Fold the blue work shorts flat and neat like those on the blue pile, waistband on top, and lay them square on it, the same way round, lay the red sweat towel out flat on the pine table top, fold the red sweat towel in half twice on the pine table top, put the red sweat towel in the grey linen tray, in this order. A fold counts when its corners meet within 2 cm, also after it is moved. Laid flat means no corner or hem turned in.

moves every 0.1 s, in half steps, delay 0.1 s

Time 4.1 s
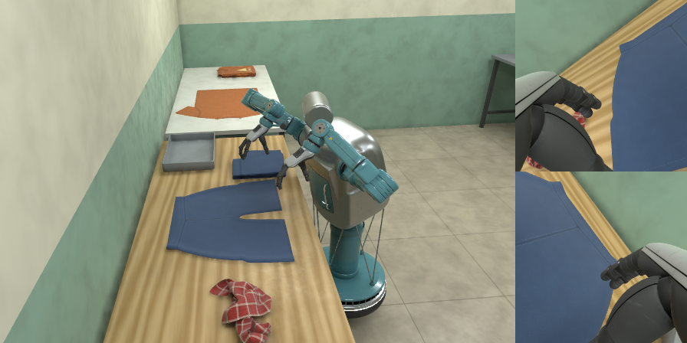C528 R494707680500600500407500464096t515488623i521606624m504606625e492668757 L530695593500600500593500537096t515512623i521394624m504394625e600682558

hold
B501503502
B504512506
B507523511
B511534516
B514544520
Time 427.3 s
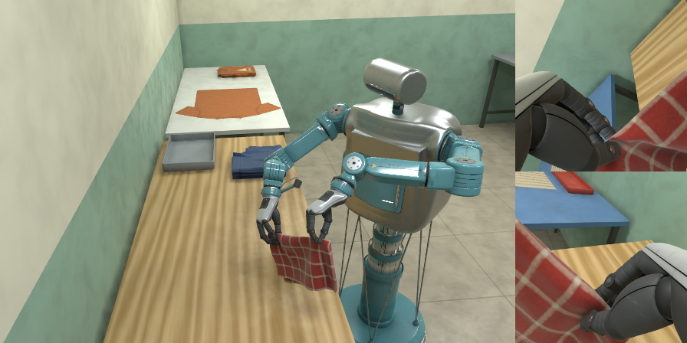C528 R510707520527591470432496427000t516537626i524551626m504552626e517687621 L539684488496595468587519546000t516462623i520446625m504447624e633640495

R482494496508504522500 L494532488510488510500
R484494496508504522500i496487495 L494530490510488510500
R486496496508504522500 L494528490510488508500
R486496496508506520500 L494526492510490508500
R488498496508506518500 L494526492508490508500
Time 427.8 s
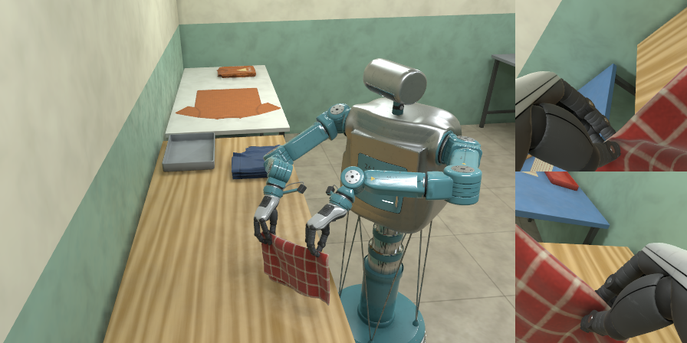C528 R504705519506597476430487429000t515537626i522552626m504552626e517684617 L537692485492597477579521558000t516462623i520446625m504447624e633646494

R490498494508504516500 L496524494508490508500
R490498494506502516500 L494522494508490506500
R490498496506502514500 L494518494506492506500
R492498496506504512500 L494518496506492506500
R492498496504504512500 L496516496506494504500
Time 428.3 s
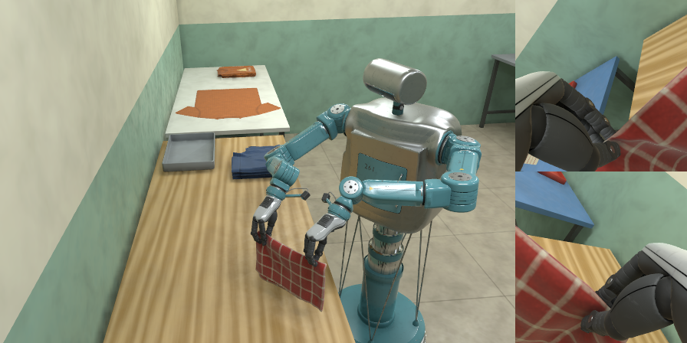C528 R501705518491598483430482431000t515537626i521552626m504552626e518682613 L535698484487598483572521566000t516462623i520446625m504447624e632651494

R494500496504502510500 L496512496504494504500
hold
R498500500500500502500
L500500500
hold
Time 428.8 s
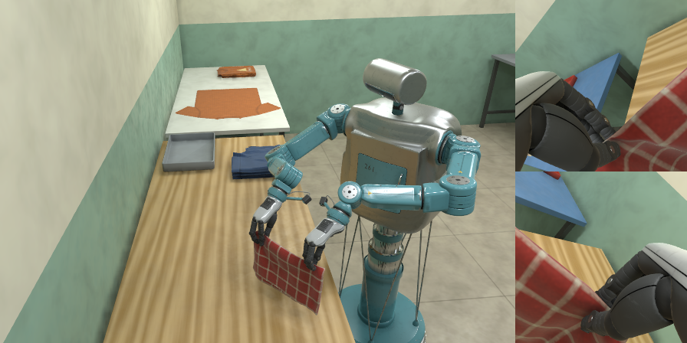C528 R499705517485598485430479431000t515537626i521552626m504552626e519681612 L535700483485598485569521569000t516462623i520446625m504447624e631652494

hold
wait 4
B497501494
L500500500502500500500 B491502484
R502498502 L502498502 B483503472
B477505461
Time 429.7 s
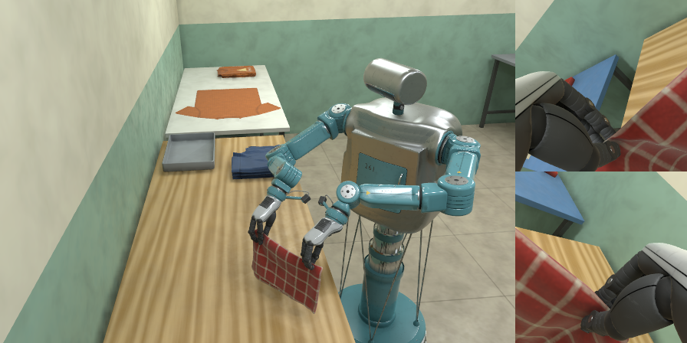C528 R498705523485598485428479434000t515537626i521552626m504552626e522681620 L532701488485598486572521567000t516462623i520446625m504447624e629652496

B471506451
B466507442
B462508435
B460510430
B458510427
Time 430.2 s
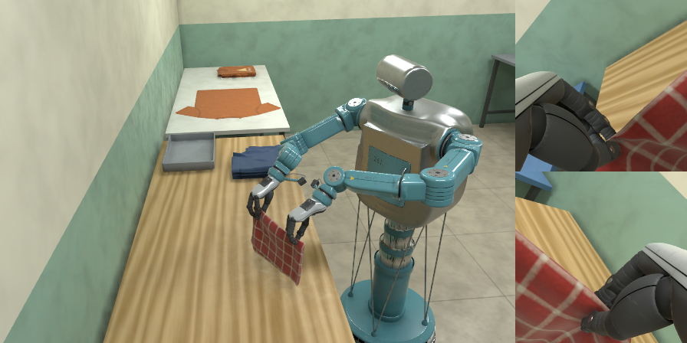C528 R498705564482598489416479451000t515537626i521552626m504552626e543681655 L524700522482598490584521550000t516462623i520446625m504447624e619652510

B457510426
B458510427
B459510429
B462509434
B466508441
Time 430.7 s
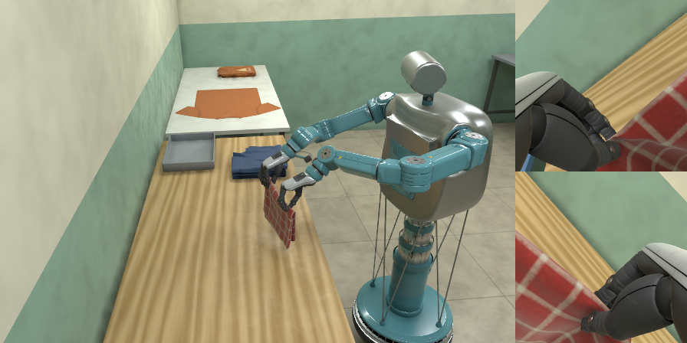C528 R510705615480598494405479477000t515537626i521552626m504552626e579681690 L523700568480598495595521524000t516462623i520446625m504447624e612652529

B471507449
B476505459
B482503470
B489502481
hold
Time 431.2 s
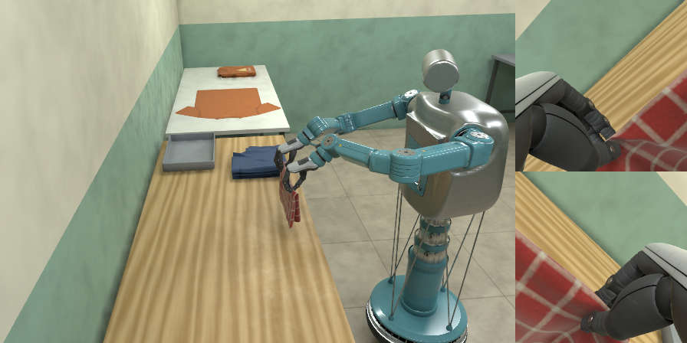C528 R524705642479598498403479492000t515537626i521552626m504552626e601681703 L529700593479598498597521508000t517462623i520446625m504447624e610652539

hold
hold
hold
hold
hold
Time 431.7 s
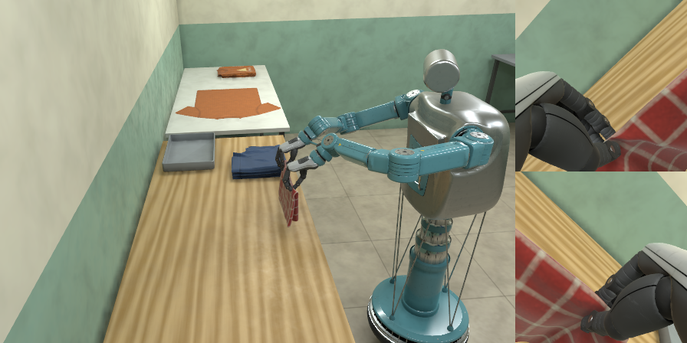C528 R524705643479598498403479493000t515537626i521552626m504552626e601681703 L529700594479598498598521507000t517462623i520446625m504447624e610652539

hold
hold
hold
hold
hold
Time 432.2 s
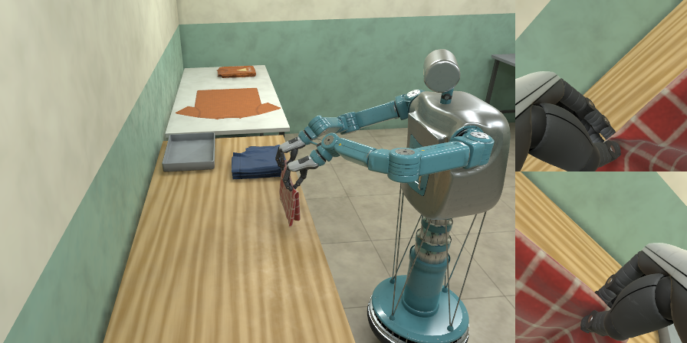C528 R524705643479598498403479493000t515537626i521552626m504552626e601681703 L529700594479598498598521507000t517462623i520446625m504447624e610652539

hold
hold
hold
hold
hold
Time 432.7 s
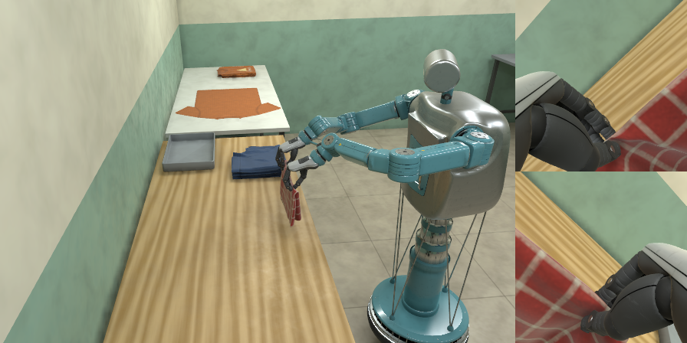C528 R524705643479598498403479493000t515537626i521552626m504552626e601681703 L529700594479598498598521507000t517462623i520446625m504447624e610652539

hold
hold
hold
hold
hold
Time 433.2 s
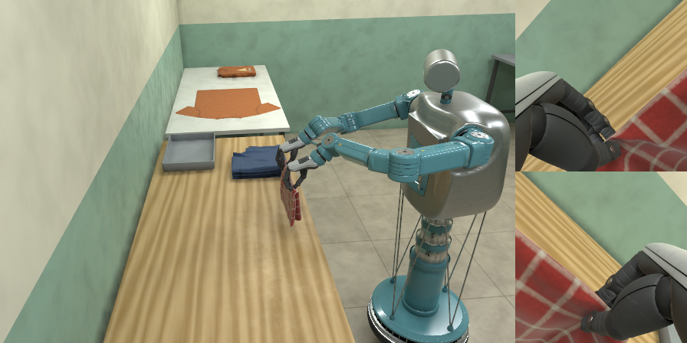C528 R524705643479598498403479493000t515537626i521552626m504552626e601681703 L529700594479598498598521507000t517462623i520446625m504447624e610652539

hold
hold
hold
hold
hold
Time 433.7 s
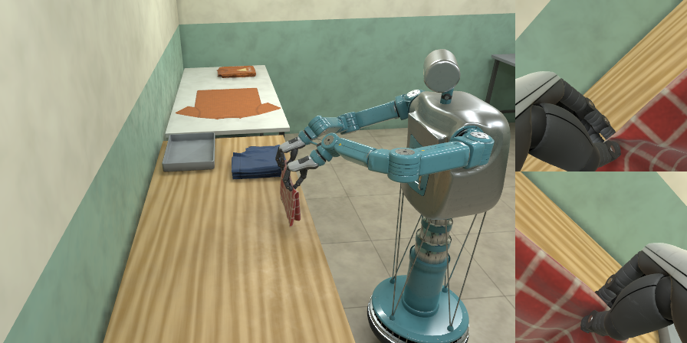C528 R524705643479598498403479493000t515537626i521552626m504552626e601681703 L529700594479598498598521507000t517462623i520446625m504447624e610652539

hold
hold
hold
hold
hold
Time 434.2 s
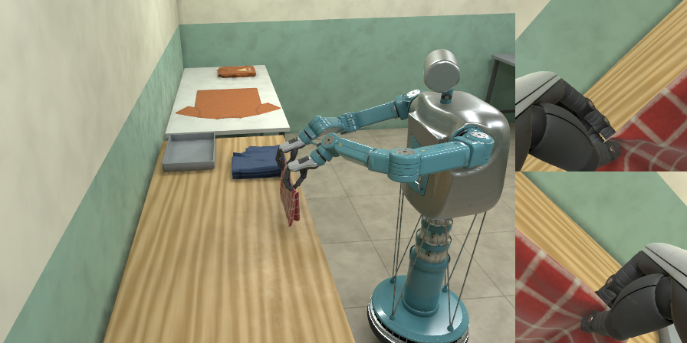C528 R524705643479598498403479493000t515537626i521552626m504552626e601681703 L529700594479598498598521507000t517462623i520446625m504447624e610652539

hold
hold
hold
hold
R504506500 L510508500
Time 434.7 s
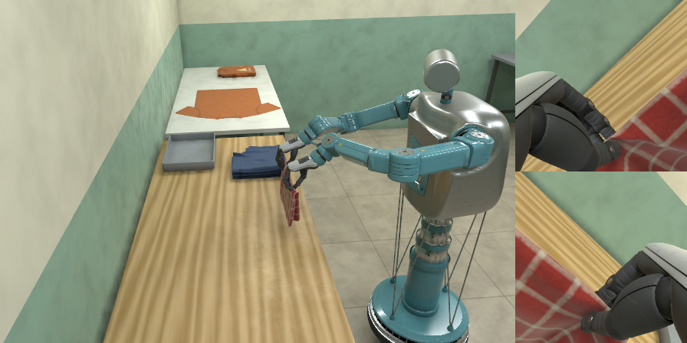C528 R524705643479598498403479493000t515537626i521552626m504552626e601681703 L529700594479598498598521507000t517462623i520446625m504447624e610652539

R510512500500500498500 L518514502500500498500
R514516502 L524520502
R514516502500500498500 L526520502500500498500
R516518500502500496500 L528522502500500496500
R516520500 L528524502
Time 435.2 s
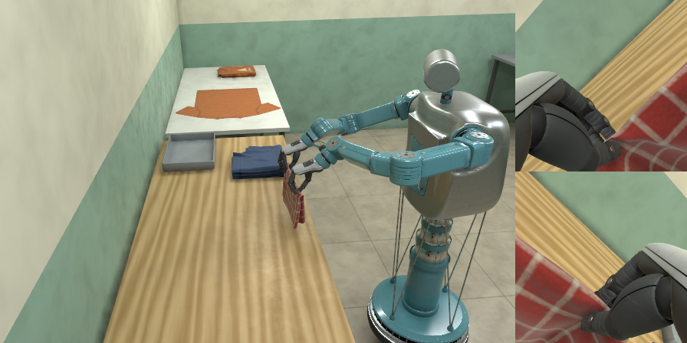C528 R528709643481598499402481493000t515537626i521552626m504552626e602684704 L536705595481598499598519507000t517462623i520446625m504447624e611655537

R518520500500500498500 L530524502500500498500
R518520502500500498500 L530524502500500498500
R520520502 L530524502
R520518500 L528524502500500498500
R520518502 L528522502e504504492
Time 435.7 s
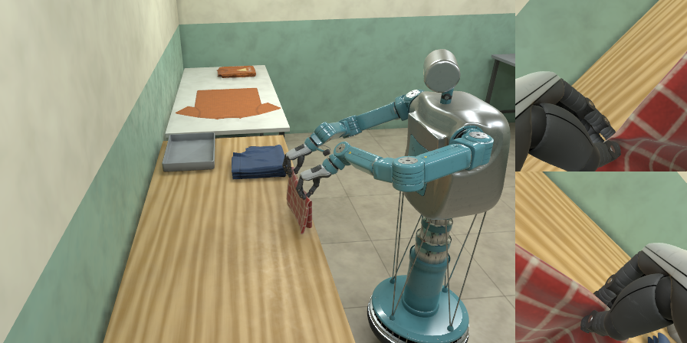C528 R533714643482598499402482493000t515537626i521552626m504552626e605688706 L544712595482598499598518507000t517462623i520446625m504447624e613658534

R520518502500500498500 L528520502e504502492
R520516500 L526518502
R520514500 L524518502
R524514502 L522514502
R526512504 L518510500
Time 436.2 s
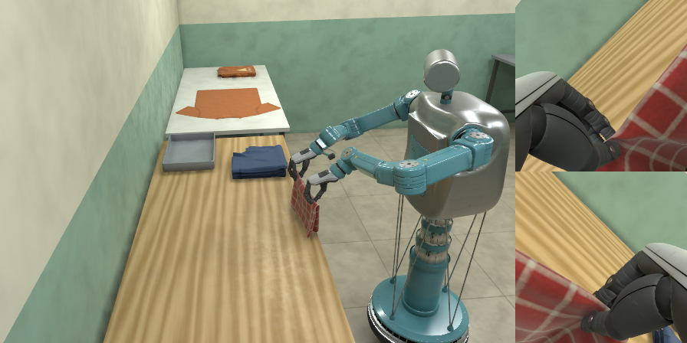C528 R539719644483598499402483493000t515537626i521552626m504552626e607691709 L550717596483598499598517508000t517462623i520446625m504447624e614660532

R528510502 L516510500
R528508502 L514508500
R528508504 L514508500
R528508504e510504516 L514508500
R528508502e508502514 L512508500
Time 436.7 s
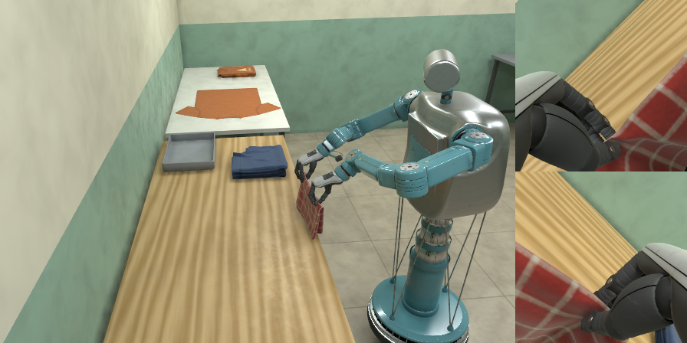C528 R547721645483598499402483493000t515537626i521552626m504552626e610694712 L554719596483599499598517508000t517462623i520446625m504447624e615662531

R528506502 L510506500
R526506502 L510508500
R524506502 L510508500
R520506502 L508508500
R516506500 L508508500
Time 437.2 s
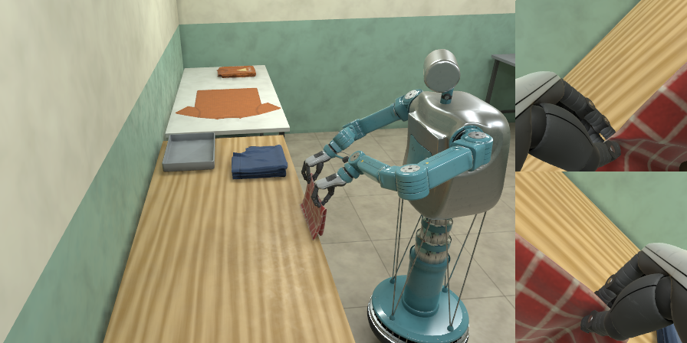C528 R553723645483598499402483493000t515537626i521552626m504552626e612695715 L557721596483598499598517507000t517462623i520446625m504447624e615663531

R514506500 L506510500
R510506502 L504508500
R506508502 L504508500
R504506500 L502506500
R502504500 L500504500
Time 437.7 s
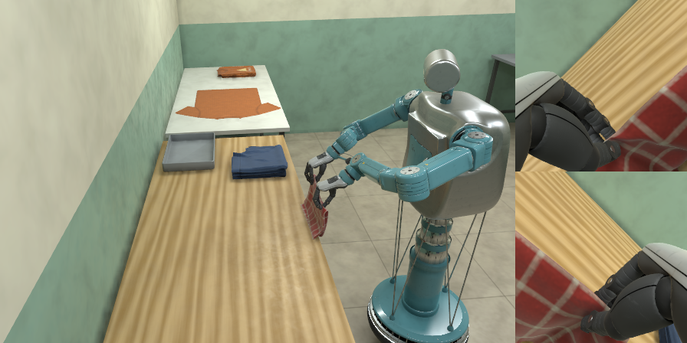C528 R556724645483599499402483493000t515537626i521552626m504552626e613697715 L558723596483599499598517507000t517462623i520446625m504447624e615664531

hold
hold
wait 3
R502502500 L504500500
R502504500 L510502500
R504508500 L512506500
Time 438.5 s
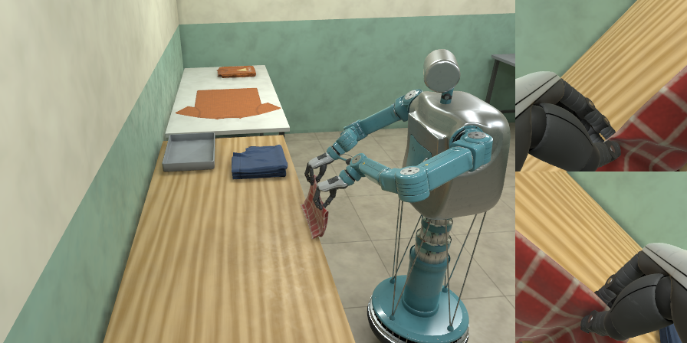C528 R556725645483599499402483493000t515537626i521552626m504552626e614697716 L559724596483598499598517508000t517462623i520446625m504447624e615665530

R504510500 L512508500
R502510500 L510510500
R500510500 L508510500
R500512500 L504510500e498500502
R500510500 L500512500e498500502
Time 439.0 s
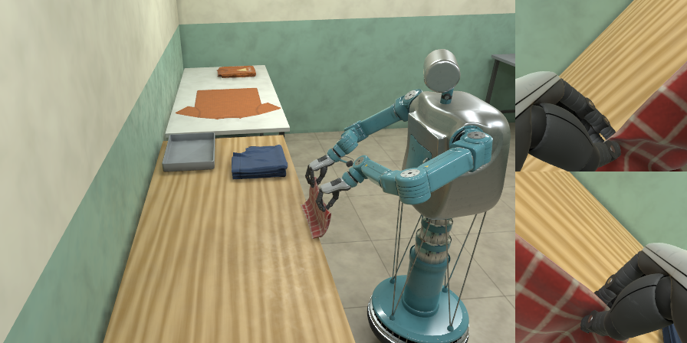C528 R557728645483599499402483493000t515537626i521552626m504552626e615698716 L562726596483599499598517508000t517462623i520446625m504447624e616666530

R498508502 L500510500
R498506502 L500510500
R500504500
L500502500
hold
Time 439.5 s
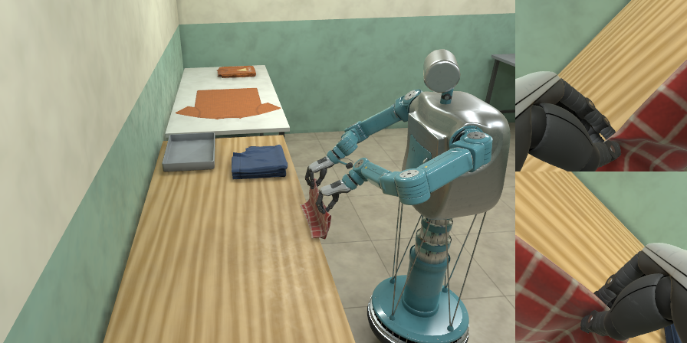C528 R557730645483599499402483493000t515537626i521552626m504552626e615699716 L562728596483599499598517507000t517462623i520446625m504447624e616667531

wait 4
R494500500 L494500500
R490500500 L486498500500500498500
R486500500500500498500 L482498500
R484502498 L480498498500500498500
R480502498500500498500 L478500498
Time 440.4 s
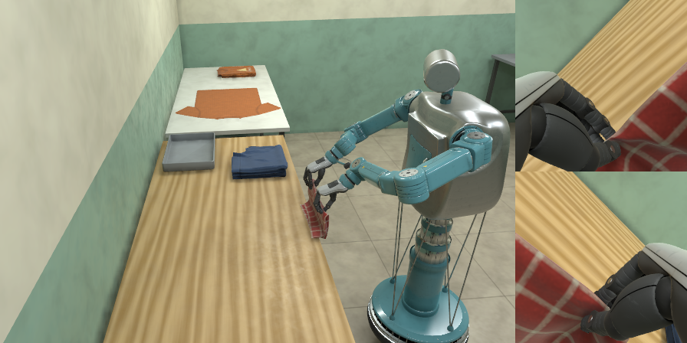C528 R554730645484599499402484493000t515537626i521552626m504552626e614698715 L558728596484599499598516507000t517462623i520446625m504447624e615666531

R480502500 L474500498500500498500
R478502498500500498500 L472500498500500498500
R478504498 L472498498502500498500
R476506498500500498500 L470500498500500498500e494492510
R476506498 L468504498500500498500e492492514
